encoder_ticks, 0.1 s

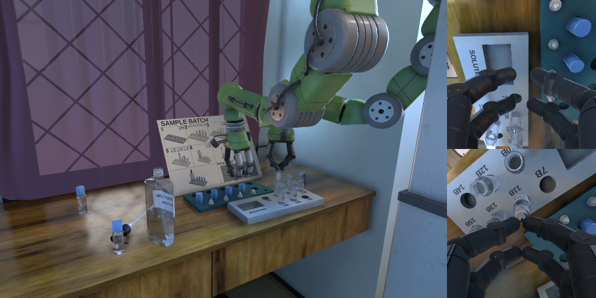R joints -25 3 19 80 135 127 103, 453 -21 882, 0 0 -100, 54 84 0, 2, tips 18 -8 144, 18 9 145, -18 7 145, -18 -8 145. L joints -4 -17 50 62 147 117 -37, 458 140 875, -2 -11 -99, 100 -5 -1, 14, tips 18 16 145, 18 -13 145, -18 -14 144, -18 14 144. Torso joints 830. Base. Camera -347 646 1206, 85 -47 -25, -48 -88 1
1761,2079,2267,2958,3583,3497,3216,2,18,-8,144,18,9,145,-18,7,145,-18,-8,145,1997,1855,2621,2750,3722,3384,1622,14,18,16,145,18,-13,145,-18,-14,144,-18,14,144,830,0,0,2048

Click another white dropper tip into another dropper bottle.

1802,2030,2314,2991,3574,3533,3012,25,18,-21,146,18,22,146,-18,21,146,-18,-21,146,1907,1958,2535,2689,3738,3298,1751,27,18,21,147,18,-22,147,-18,-21,147,-18,22,147,830,0,0,2048
